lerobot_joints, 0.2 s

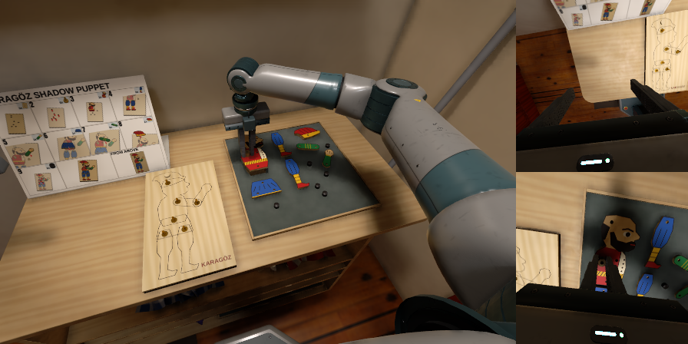R joints 79 27 -83 84 80 -90 56, 680 -142 60, 0 0 -100, 0 -100 0, 17. L joints 104 65 -83 107 -78 107 -135, 529 410 295, 0 0 -100, 0 -100 0, 128. Torso joints 630. Base. Head -16 49. Camera 131 -20 602, 63 -18 -75, -28 -96 0
{"right_j1.pos": 78.7, "right_j2.pos": 27.1, "right_j3.pos": -82.8, "right_j4.pos": 83.9, "right_j5.pos": 79.5, "right_j6.pos": -90.4, "right_j7.pos": 56.1, "right_grip.pos": 13, "left_j1.pos": 104.1, "left_j2.pos": 64.5, "left_j3.pos": -82.7, "left_j4.pos": 107.4, "left_j5.pos": -77.9, "left_j6.pos": 107.1, "left_j7.pos": -134.9, "left_grip.pos": 100, "t1.pos": 629.9, "forward.pos": 0.0, "left.pos": 0.0, "turn_left.pos": 0.0, "pan.pos": -16.0, "tilt.pos": 48.7}

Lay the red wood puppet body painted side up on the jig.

{"right_j1.pos": 80.0, "right_j2.pos": 26.2, "right_j3.pos": -82.2, "right_j4.pos": 85.0, "right_j5.pos": 80.6, "right_j6.pos": -92.1, "right_j7.pos": 57.9, "right_grip.pos": 0, "left_j1.pos": 104.1, "left_j2.pos": 64.5, "left_j3.pos": -82.7, "left_j4.pos": 107.3, "left_j5.pos": -77.9, "left_j6.pos": 107.1, "left_j7.pos": -135.0, "left_grip.pos": 100, "t1.pos": 629.8, "forward.pos": 0.1, "left.pos": 0.0, "turn_left.pos": 0.0, "pan.pos": -16.0, "tilt.pos": 48.6}
